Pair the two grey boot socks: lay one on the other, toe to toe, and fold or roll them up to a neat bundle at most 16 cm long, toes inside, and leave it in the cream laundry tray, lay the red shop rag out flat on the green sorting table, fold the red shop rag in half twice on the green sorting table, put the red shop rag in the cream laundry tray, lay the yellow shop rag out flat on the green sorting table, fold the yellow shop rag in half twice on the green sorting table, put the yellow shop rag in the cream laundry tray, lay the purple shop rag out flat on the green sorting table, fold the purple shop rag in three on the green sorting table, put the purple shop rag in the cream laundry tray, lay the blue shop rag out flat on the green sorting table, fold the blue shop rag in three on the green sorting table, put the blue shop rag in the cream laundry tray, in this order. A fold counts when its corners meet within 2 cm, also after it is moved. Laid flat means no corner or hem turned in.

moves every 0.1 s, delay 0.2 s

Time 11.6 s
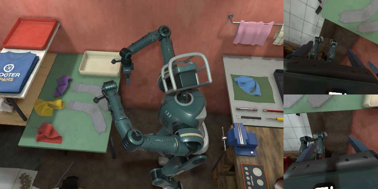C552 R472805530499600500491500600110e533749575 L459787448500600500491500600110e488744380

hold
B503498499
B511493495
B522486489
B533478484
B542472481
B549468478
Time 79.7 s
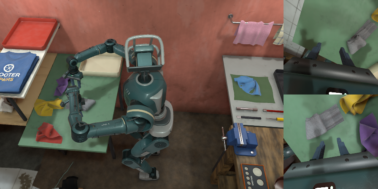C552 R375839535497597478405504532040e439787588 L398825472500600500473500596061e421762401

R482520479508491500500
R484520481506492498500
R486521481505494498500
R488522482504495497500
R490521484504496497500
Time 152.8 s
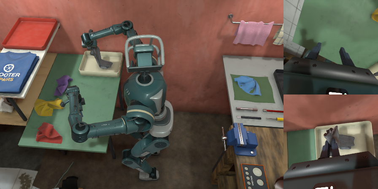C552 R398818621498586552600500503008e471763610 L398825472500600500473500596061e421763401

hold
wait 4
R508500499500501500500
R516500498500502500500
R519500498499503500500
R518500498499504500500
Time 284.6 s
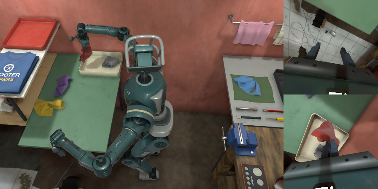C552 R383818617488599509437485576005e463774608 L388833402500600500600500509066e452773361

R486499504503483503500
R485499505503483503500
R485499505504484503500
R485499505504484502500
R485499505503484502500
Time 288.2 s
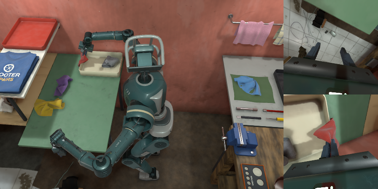C552 R378839623464593511407464503005e472783613 L388833402500600500600500509066e452773361

R510513499
R510513499500500499500
R511513499
R510514499500500499500
R510514499500500498500
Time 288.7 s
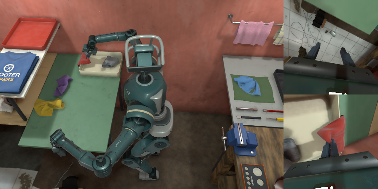C552 R384846623464593511407463503005e478785615 L388833402500600500600500509066e452773361

R510514500
R511513500500500497500
R512513499500500496500
R512512498499501495500
R512512499499501495500
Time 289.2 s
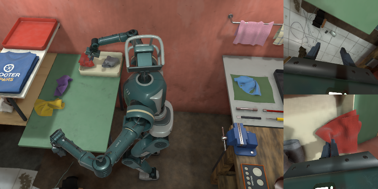C552 R390853623467594511406466503005e481786615 L388833402500600500600500509066e452773361

R513510499500500494500
R514508499500500494500e501496501
R515507499500500493500
R515505499499500493500
R510503499499500495500
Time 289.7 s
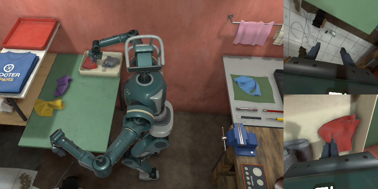C552 R397859622476597511403476505005e481786616 L388833402500600500600500509066e452773361

hold
R501501500
hold
hold
hold
R501502500
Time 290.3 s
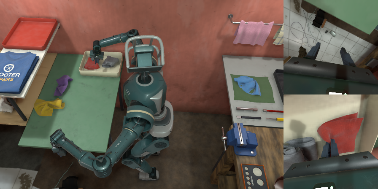C552 R401860622483598510402482505005e482786616 L388833402500600500600500509066e452773361

R503504500
R504504500
R504504500500500500510
R503502500500500500504
R503501500500500500507
R502499499
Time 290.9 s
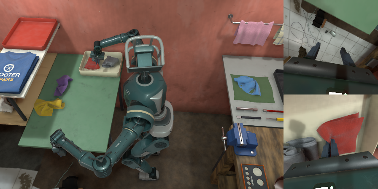C552 R402862622482598510402482505007e483786616 L388833402500600500600500509066e452773361

R503499499500500500508
R503499500
R503499501500500500506
R502499500
R502499500
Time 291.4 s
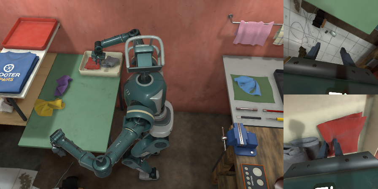C552 R404862622482598510402482505019e485786616 L388833402500600500600500509066e452773361

R503496499500500499500
R504492499500500498500
R504488500500500497500
R503485500500500497503
R503481499500501497500
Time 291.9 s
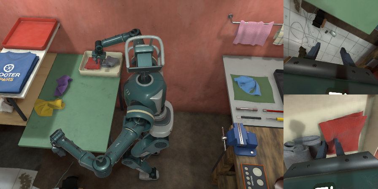C552 R405860621484598510402483505025e486785617 L388833402500600500600500509066e452773361

R504477498501501497504
R503474496501500497500
R502473495501501496505
R500474493501505498500
R499476491502509500505
